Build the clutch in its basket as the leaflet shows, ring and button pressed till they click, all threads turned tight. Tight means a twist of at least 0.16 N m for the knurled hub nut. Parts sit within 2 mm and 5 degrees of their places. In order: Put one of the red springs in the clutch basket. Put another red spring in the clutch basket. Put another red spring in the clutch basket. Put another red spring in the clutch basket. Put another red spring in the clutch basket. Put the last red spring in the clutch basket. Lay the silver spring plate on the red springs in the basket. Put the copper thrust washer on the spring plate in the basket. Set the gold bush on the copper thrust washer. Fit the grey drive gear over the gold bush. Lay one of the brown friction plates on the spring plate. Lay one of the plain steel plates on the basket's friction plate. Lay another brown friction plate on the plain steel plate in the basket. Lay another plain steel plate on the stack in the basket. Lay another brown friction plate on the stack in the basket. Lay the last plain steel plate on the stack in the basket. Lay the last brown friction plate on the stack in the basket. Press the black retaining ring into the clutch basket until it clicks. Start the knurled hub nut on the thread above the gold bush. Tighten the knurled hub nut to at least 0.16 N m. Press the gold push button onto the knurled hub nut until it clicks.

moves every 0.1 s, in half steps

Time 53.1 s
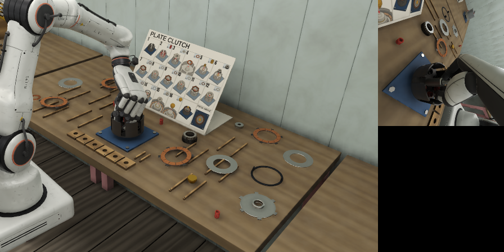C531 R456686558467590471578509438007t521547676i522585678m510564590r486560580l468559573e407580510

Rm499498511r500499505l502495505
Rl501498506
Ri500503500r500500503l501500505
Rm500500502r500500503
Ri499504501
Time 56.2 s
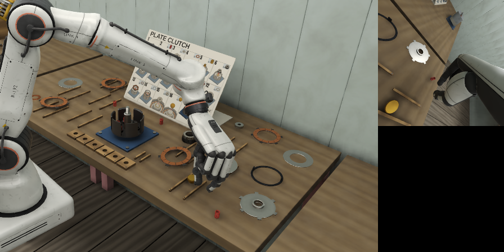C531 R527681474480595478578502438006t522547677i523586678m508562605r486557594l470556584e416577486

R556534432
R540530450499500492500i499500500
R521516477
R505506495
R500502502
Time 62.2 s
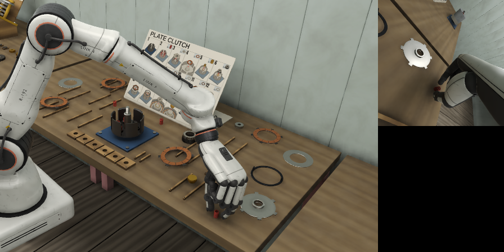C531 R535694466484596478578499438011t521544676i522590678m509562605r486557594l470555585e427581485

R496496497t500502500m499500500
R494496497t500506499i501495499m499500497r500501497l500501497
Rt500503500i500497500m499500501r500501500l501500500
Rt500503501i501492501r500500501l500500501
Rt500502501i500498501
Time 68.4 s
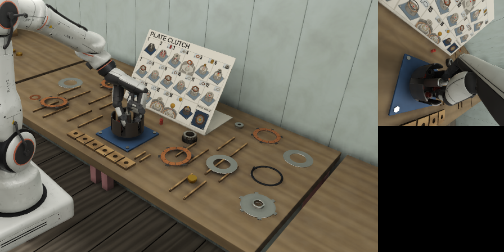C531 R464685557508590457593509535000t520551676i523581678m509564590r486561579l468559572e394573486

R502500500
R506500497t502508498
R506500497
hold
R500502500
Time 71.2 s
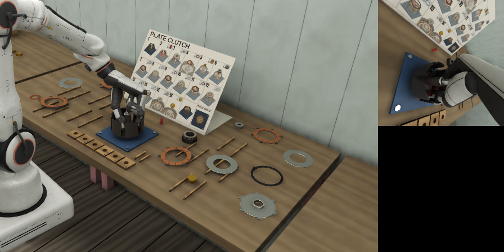C531 R464686557509590457593508537007t521546676i522584677m509564589r486561579l468559572e393573485

R504494499500500500500r501500500l499500500
R504488499
R504480499i498507501
R504474499t501500500i499504501m499498516r499496515l503496513
R504466499t501504499i500498499m499498515r499496513l503496512
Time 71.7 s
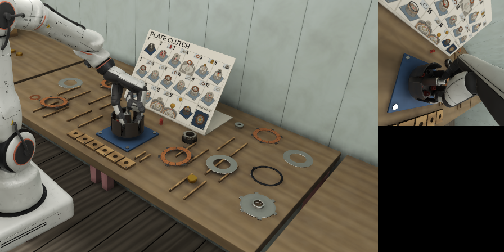C531 R464682557509590457593508537008t521546676i522588678m509561598r486558587l469556579e393573484

R504458499500500500500t501507498i501493498m500500508r499498507l502498506
R501440504500496500500t501509498i502489497m500500496r500500496l501501496
R494424515498492500500m500500495r500500496l501501496
R482430547494474497500t499495502i499505502m500500505r500500504l500500504
R468450581491458493500t499497501i499504501m500500505r500500505l500499504
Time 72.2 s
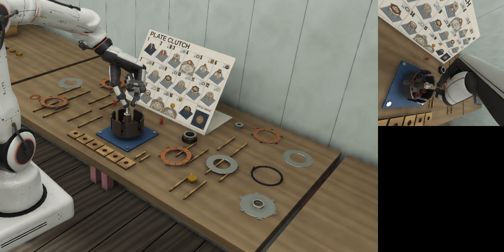C531 R463667562514589457589508546000t522553675i523579676m509561600r486557589l470556580e391573479

R460486598495456495500t499494502i498507502m500500503r500500503
R457516602506460501500t500497501i499503501m500500502r500500502l500500502
R455534603513466506500
R455540601517472508500
R456544596519478510500
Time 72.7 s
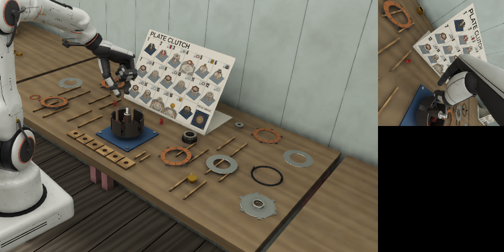C531 R451671593528591470567505575005t521547677i522586678m509561605r486557594l469556585e393573489

R458548594519482510500
R459548590517488510500
R460548582515494508500
R470544562513500506500
R478536545511502505500
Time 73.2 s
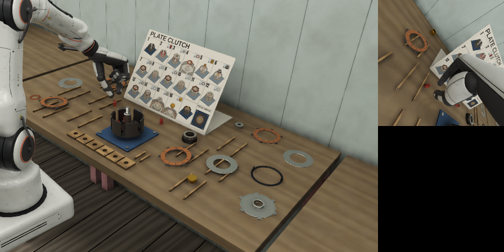C531 R441684615523595481562500579005t521547677i522586678m509561605r486557594l469556585e395576504

R489520522
R495508505
hold
R500500498
hold
hold
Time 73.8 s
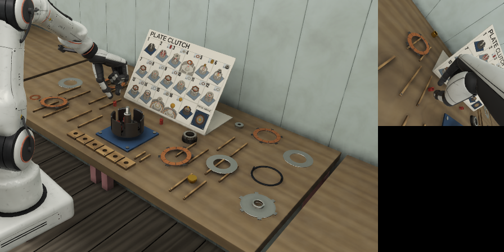C531 R440686617523596483562499578005t521547677i522586678m509561605r486557594l469556585e395577507

R502514498t500498500i500502500
R502528498
R502534498
R502528498
R502524498
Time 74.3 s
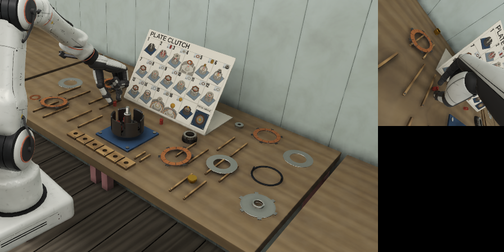C531 R441692617523596483562499578008t521545677i522587678m509562606r486557594l469556585e396578510

R502518498
R500510498
R500506498
hold
hold
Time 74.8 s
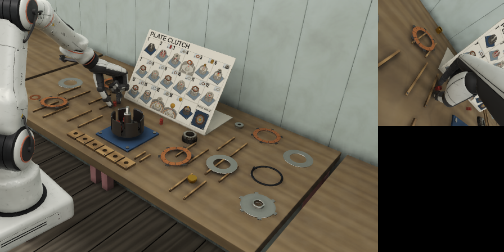C531 R441696617523596483562499578008t521545677i522587678m509562606r486557594l469556585e396579512

R501494496
R499486496t501500500
hold
hold
R502498498
Rt500505500i500495500
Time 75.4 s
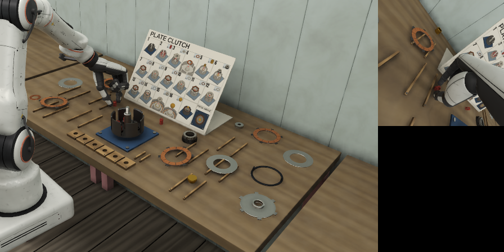C531 R441694617523596483562499578008t521545677i522587678m509562606r486557594l469556585e396579511

hold
Rt500505500i501494500
Rt500501500i500498500
Rt500504498i501495498m500500498r500500499l501500499
Rt500508497i501492497m500499495r500500496l501501496
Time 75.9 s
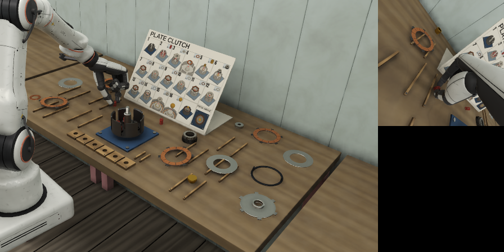C531 R441694617523596483562499578001t522550677i523582678m509562605r486557594l470556585e396579511

Rt501510497i502491497
Rm500500495r500500496l501501496
Rm500500495r500500496l501501497
Rr500500496l501501497
Rm500500496r500501496l500501497
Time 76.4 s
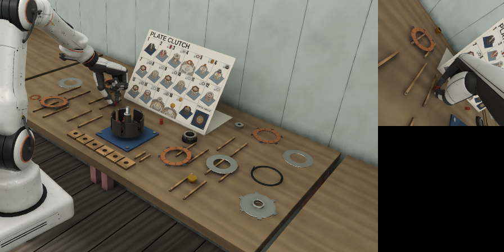C531 R441694617523596483562499578000t522551676i523581678m509561597r486557587l470557579e396579511

Rm500500496r500501496l500500497
Rt501508498m500500496r500501496l500501497
R500496498m500500496r500501496l500501497
R500492498
R500484498m500501497r499502498l500501498
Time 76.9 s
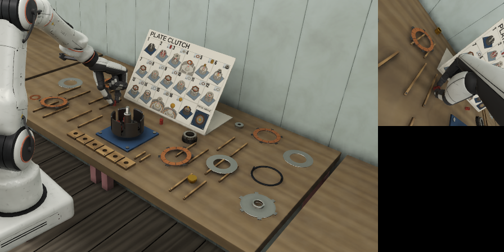C531 R441694617523596483562499578000t522551676i523581678m509562591r486559581l469559574e396578510

R502474498
R510468487498498500500m500502498r499502498
R524464467496496497500
R541460446493492493500
R553454429489486491500
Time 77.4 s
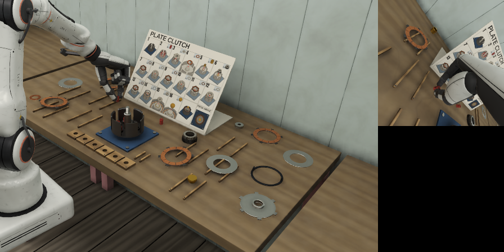C531 R446685610526595481559500581000t522551676i523581678m510564589r486560580l469560573e396576502

R558452420487480492500
R558450416489472493500
R556452418491468495500
R551456423492470497500
R543464428492472497500
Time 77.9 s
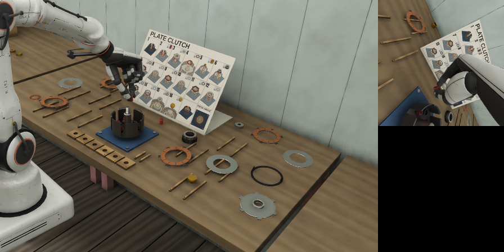C531 R461673589536591481537505593000t522551676i523581678m510564589r486560580l469560573e391573481

R537472427494474497500
R531480425494476497500
R524496420494480499500
R511518416496488501500
R501534431498494500500
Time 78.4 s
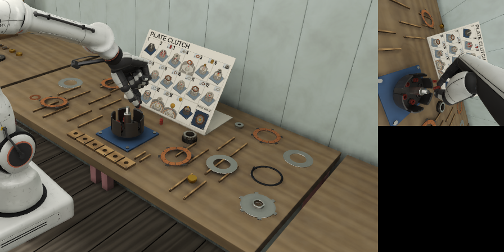C531 R468671569541590486517507598000t522551676i523581678m510564589r486560580l469560573e381574467

R499540460
R500532486
R501518496
hold
hold
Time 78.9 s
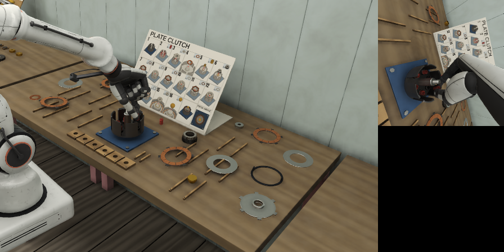C531 R468677563542590486516508598000t522551676i523581678m510564589r486560580l469560573e380575467

hold
hold
R500518500
R500534502
R500534500
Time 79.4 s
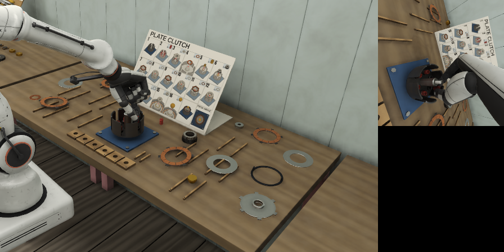C531 R468681564541590485516508598000t522551676i523581678m510564589r486560580l469560573e381574468

R500522498t502508498
R500512498
R500508498
R500504500
R498504502
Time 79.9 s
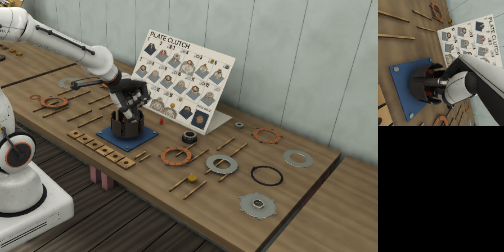C531 R468685563542590485516508598000t523551676i523581678m510564589r486560580l469560573e382574470

R496502502
R496502501
R498500502
R502500504
R504502503
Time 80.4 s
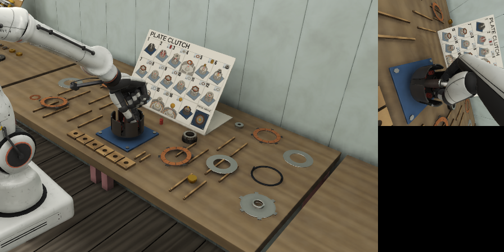C531 R468685564542590485516508598000t523551676i523581678m510564589r486560580l469560573e383574470

hold
R500500500
R498500498
R498502496
R502502498
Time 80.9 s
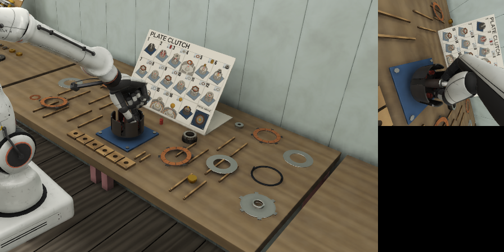C531 R468686564542590485516508598000t523551676i523581678m510564589r486560580l469560573e383574470

R502502498
hold
hold
hold
R502500498500498500500
